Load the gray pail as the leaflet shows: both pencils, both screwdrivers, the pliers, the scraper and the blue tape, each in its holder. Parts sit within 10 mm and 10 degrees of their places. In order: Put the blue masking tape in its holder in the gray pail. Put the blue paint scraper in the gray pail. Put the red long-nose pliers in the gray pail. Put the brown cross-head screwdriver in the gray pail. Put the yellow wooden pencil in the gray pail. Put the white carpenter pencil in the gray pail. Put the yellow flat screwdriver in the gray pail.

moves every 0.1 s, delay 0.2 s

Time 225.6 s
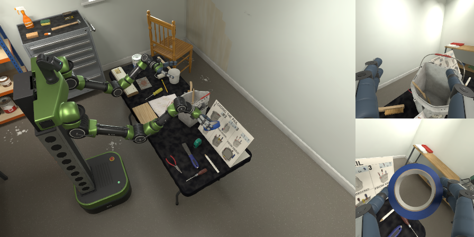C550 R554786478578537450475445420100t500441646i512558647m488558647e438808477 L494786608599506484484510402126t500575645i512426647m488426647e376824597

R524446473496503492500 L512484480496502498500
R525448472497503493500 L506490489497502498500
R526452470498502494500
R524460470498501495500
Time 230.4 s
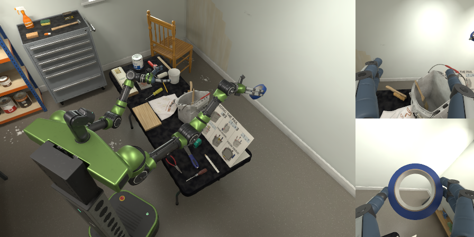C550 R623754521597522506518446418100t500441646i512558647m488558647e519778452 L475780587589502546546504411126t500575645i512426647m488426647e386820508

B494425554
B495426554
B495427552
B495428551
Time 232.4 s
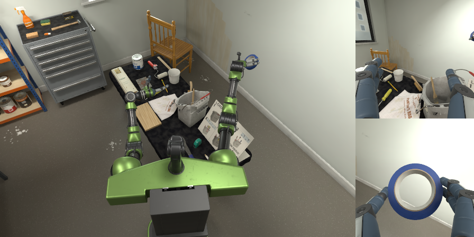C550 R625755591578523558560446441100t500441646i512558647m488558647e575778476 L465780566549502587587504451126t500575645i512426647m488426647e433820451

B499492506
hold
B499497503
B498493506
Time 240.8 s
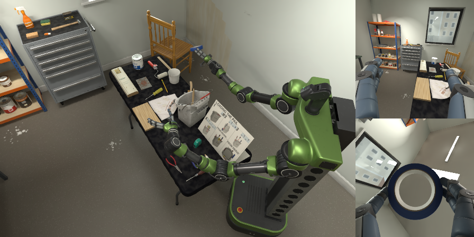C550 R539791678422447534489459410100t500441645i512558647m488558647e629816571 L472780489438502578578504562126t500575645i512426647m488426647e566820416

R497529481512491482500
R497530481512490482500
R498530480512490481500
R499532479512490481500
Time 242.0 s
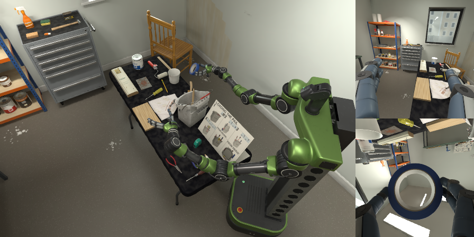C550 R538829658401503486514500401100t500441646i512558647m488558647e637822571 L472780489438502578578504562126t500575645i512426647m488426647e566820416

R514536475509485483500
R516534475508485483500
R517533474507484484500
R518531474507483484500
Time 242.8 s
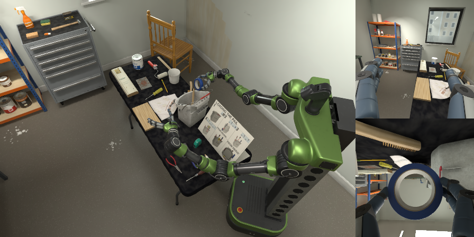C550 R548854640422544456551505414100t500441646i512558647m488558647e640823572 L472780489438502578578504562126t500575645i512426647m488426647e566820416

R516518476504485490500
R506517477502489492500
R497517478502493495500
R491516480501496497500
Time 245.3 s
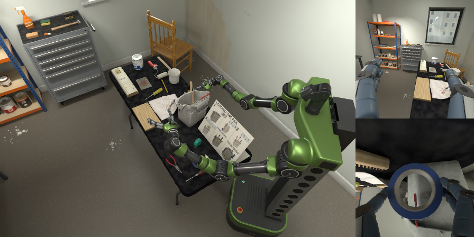C550 R542869618440557444568500427100t500441645i512558647m488558647e634829563 L472780489438502578578504562126t500575645i512426647m488426647e566820416

R498512495
R499510496
hold
hold
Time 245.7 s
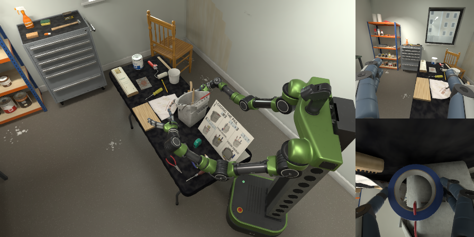C550 R540874615440557444568500427100t500441645i512558647m488558647e634829563 L472780489438502578578505562126t500575645i512426647m488426647e566820416

R500501498
hold
hold
Rt500509501i500493501m500492501 L502508503504498499500t500496500i500504500m500504500
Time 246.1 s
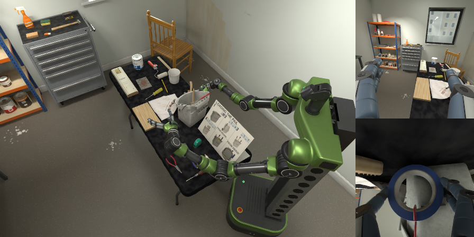C550 R540875615440557444568500427100t500441645i512558647m488559647e633829563 L472780489438502578578504562126t500575645i512426647m488426647e566820416

Rt500503500i500498500m500497500 L504518508507496497500t500488500i500512500m500512500
Rt500499500i500501500m500501500 L507532512512493495500t500488500i500512500m500512500
Rt500498500i500502500m500502500 L508539513514491493500t500489500i500511500m500511500
Rt500497500i500503500m500503500 L510545511516489491500t500489500i500511500m500511500
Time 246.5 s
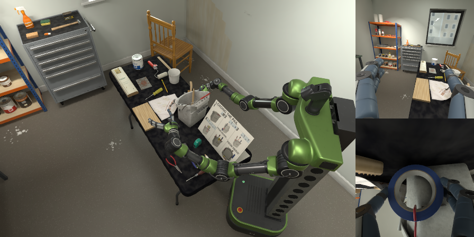C550 R540875615440557444568500427101t500441645i512559647m488559646e633829563 L472783490436499577577500564116t500568646i512434647m488434647e570825417

R501498499t500496500i500504500m500504500 L510547507516487490500t500489500i500511500m500511500
R505492504t500491500i500508500m500508500 L511548503515486489500t500489500i500511500m500511500
R510486510 L511547499514485488500t500489500i500511500m500511500
R514481514i500505500 L511546496514484488500t500489500i500511500m500511500
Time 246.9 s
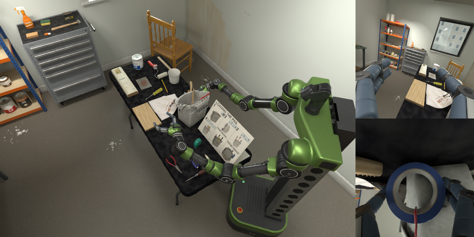C550 R540875615440557444568500427109t500437645i512562647m488563646e633829563 L475799494426493567566480572090t500554646i512447647m488447647e583838418

R516477513 L511545494513484487500t500489500i500511500m500511500
R515472511 L511543491512484487500t500489500i500511500m500511500
R513466509 L511541488511484486500t500492499i500506499m500506499
R511463507 L512539487511484486500t500498500i500503500m500503500
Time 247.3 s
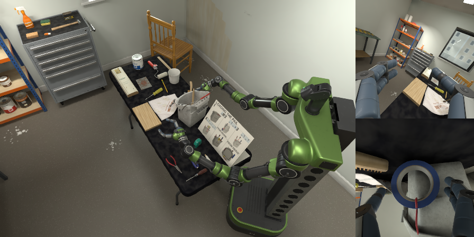C550 R544869620440557444568500427122t500430645i512569647m488569646e636828565 L478815493414496551548459578065t500541646i512460647m488460647e596847418

R510464506 L512537486511484486500t500492498i500507499m500507499
R508469504 L513535486511484485500t500483496i500514498m500514498
R506476502 L512532485510485485500t500500501i500501500m500501500
R504485501 L513530485510485485500t500506502i500496501m500496501
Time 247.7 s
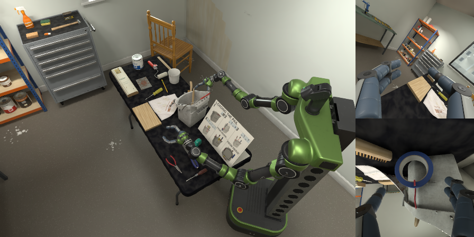C550 R548857623440557444568500427122t500430645i512569647m488569646e637828566 L482829488406506534525442578049t500533645i512467646m488467646e607852417

L513528485510485485500t500510502i500493501m500493501
L513525486511485485500
L513523487511485485500
L513520487512485485500
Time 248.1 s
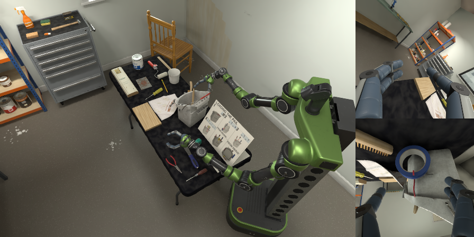C550 R549853623440557444568500427122t500430645i512569647m488569646e637827567 L486840483404520518499431572051t500535646i512466647m488466647e613855416

L513519488511485484500
L513516489512486484500
L514515491512486484500
L514514492512486484500
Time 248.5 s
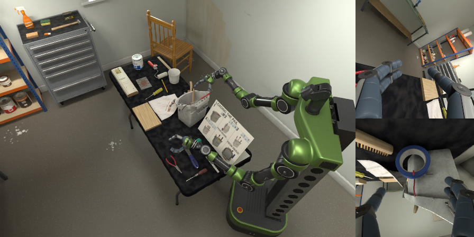C550 R549853623440557444568500427122t500430645i512569647m488569646e637827567 L490848479407536505474424560053t500536646i512466647m488466647e617856416

L515513493512486484500
L515511493512487485500
L515511494512487485500
L515510494511487484500
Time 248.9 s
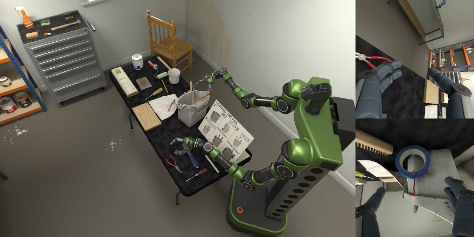C550 R549853623440557444568500427122t500430645i512569647m488569646e637827567 L495853476415553497451424542053t500536646i512466647m488466647e617855418

L516509495511486483500
L517509495511486483500
L518510495511486483500
L519509495511487484500
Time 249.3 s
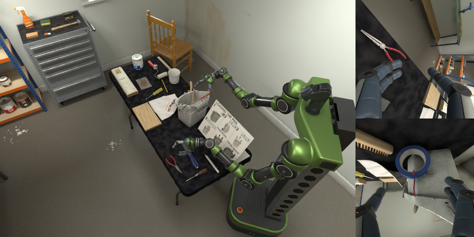C550 R549853623440557444568500427122t500430645i512569647m488569646e637827567 L500857475427568493432430523053t500536646i512466647m488466647e616854420

L520509495510487483500
L521509495510487483500
L522509494509486482500
L523509493508486482500
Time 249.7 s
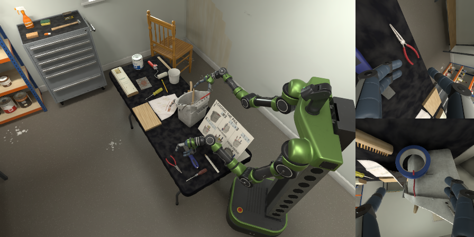C550 R549853623440557444568500427122t500430645i512569647m488569646e637827567 L507861473443582493418443503053t500536646i512466647m488466647e614853423

L524508493507486481500
L525508492507487481500
L525508491507487481500
L526507490506487481500
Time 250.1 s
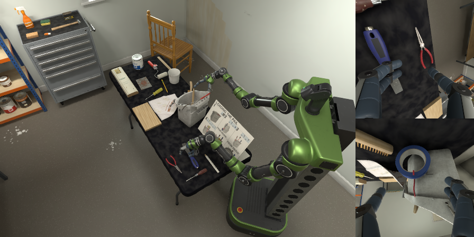C550 R549853623440557444568500427122t500430645i512569647m488569646e637827567 L516865472464593494409463483053t500536646i512466647m488466647e612852425

L527507490505487481500
L526505490503488483500
L523504491503490485500
L518502493502492488500
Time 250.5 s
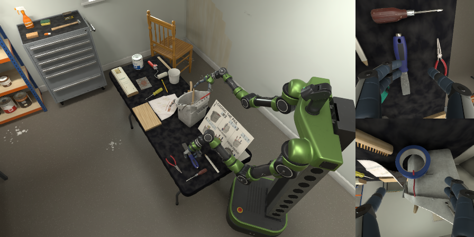C550 R549853623440557444568500427122t500430645i512569647m488569646e637827567 L525868469486599497407485467053t500536646i512466647m488466647e610851425

L513501494501494491500
hold
hold
hold
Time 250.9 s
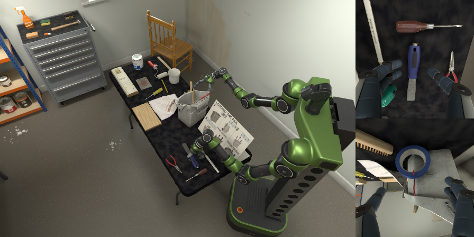C550 R549853623440557444568500427122t500430645i512569647m488569646e637827567 L531869467499600499409499458053t500536646i512466647m488466647e608850425

hold
hold
hold
L500500499
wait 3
L500510498
L499521498501500499500
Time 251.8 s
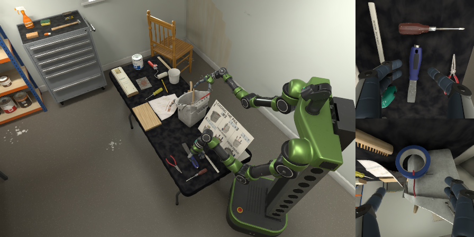C550 R549853623440557444568500427122t500430645i512569647m488569646e637827567 L532869467500600498409500458053t500536646i512466647m488466647e608850425

L499531498
L499532498
L500529498
L501523498
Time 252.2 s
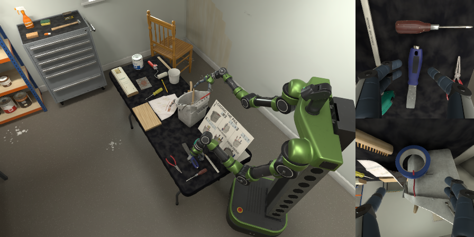C550 R549853623440557444568500427122t500430645i512569647m488569646e637827567 L531878466501600499409501458053t500536646i512466647m488466647e610852424

L501517499
L501512499
L501508499
hold
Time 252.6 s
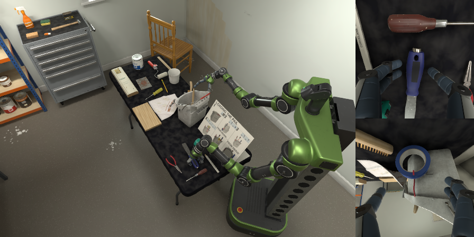C550 R549853623440557444568500427122t500430645i512569647m488569646e637827567 L531885466501600499409501458053t500536646i512466647m488466647e612853422

hold
hold
L500498499500500501500t500496500i500504500m500504500
Lt500495500i500505500m500505500
Lt500495500i500505500m500505500
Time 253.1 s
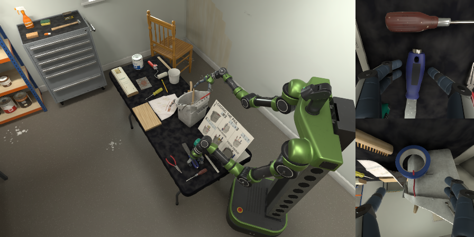C550 R549853623440557444568500427122t500430645i512569647m488569646e637827567 L531886466501600499409501458052t500535646i512466647m488466647e612853422

Lt500495500i500505500m500505500
Lt500495500i500505500m500505500
Lt500495500i500505500m500505500
Lt500495500i500505500m500505500
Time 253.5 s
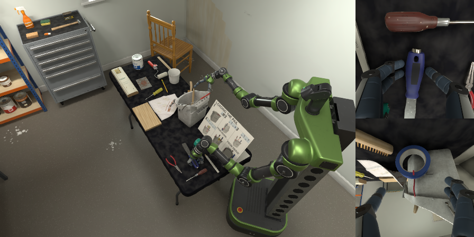C550 R549853623440557444568500427122t500430645i512569647m488569646e637827567 L531886466500600499409500458040t500529646i512472647m488472647e612853422

Lt500495500i500505500m500505500
Lt500499500i500501500m500501500
Lt500491497i500506498m500506498
Lt500483494i500512496m500512496
L501499499t500478491i500517494m500517494
L501494499
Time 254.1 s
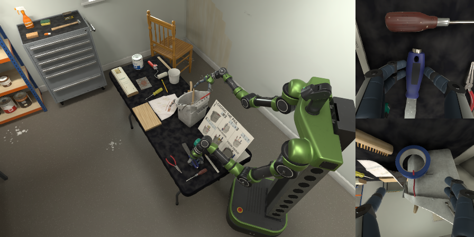C550 R549853623440557444568500427122t500430645i512569647m488569646e637827567 L531886466501600499409500458032t500525645i512476647m488476647e612853422

L501489499i500517495m500517495
L500483499
L500479499t500480493
L500474499
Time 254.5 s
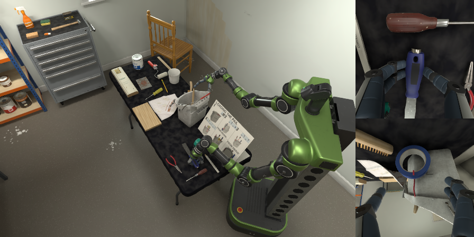C550 R549853623440557444568500427122t500430645i512569647m488569646e637827567 L531884466501600499409500458030t500524644i512476646m488476646e612852422

L501470499
L501472499
L501477499
L501486499
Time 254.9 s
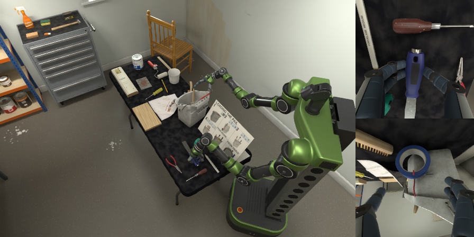C550 R549853623440557444568500427122t500430645i512569647m488569646e637827567 L531875466500600499409500458030t500523644i512476646m488476647e609851424

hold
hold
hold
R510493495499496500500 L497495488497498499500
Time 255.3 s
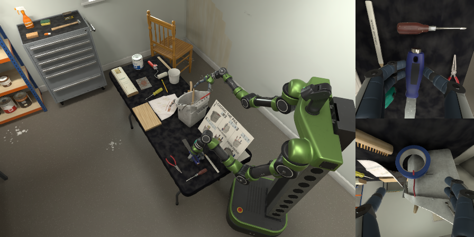C550 R549853623440557444568500427122t500430645i512569647m488569646e637827567 L531871466501600499409500458030t500523644i512476646m488476647e608851425

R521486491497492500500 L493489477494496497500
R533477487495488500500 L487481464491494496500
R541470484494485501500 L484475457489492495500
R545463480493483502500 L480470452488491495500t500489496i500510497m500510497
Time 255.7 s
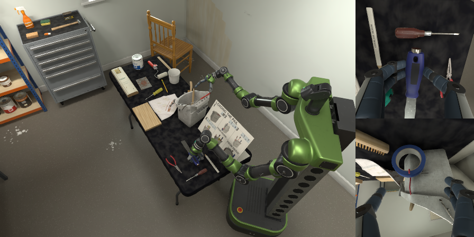C550 R554849621444555438573498432122t500430645i512569647m488569646e639827568 L529868460503600493411500454008t500511641i512486644m488486644e606849425

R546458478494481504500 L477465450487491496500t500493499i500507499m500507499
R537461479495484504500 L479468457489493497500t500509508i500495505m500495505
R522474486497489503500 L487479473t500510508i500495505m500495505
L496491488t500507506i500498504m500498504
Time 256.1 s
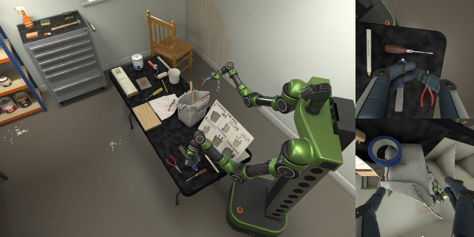C550 R569837615456549425585496448122t500430645i512569647m488569646e643827570 L522857444510598480416497446000t500503640i512493643m488493643e596845425

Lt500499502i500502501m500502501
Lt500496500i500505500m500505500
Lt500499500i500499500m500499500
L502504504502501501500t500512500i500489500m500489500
